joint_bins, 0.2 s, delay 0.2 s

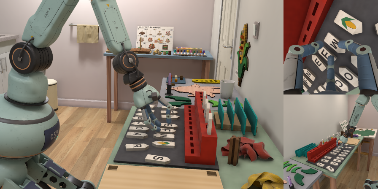R joints 12 17 129 -46 -11 -144, 467 -74 796, 52 1 -85, -85 -2 -52, 39, tips 0 -27 147, 24 14 147, -24 14 147. Torso joints 156. Base. Camera 527 -1133 1204, -12 95 -27, 99 13 2

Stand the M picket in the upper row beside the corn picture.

128 132 128 135 125 119 70 128 128 128 128 128 128 128 128 128 128 128 128 128
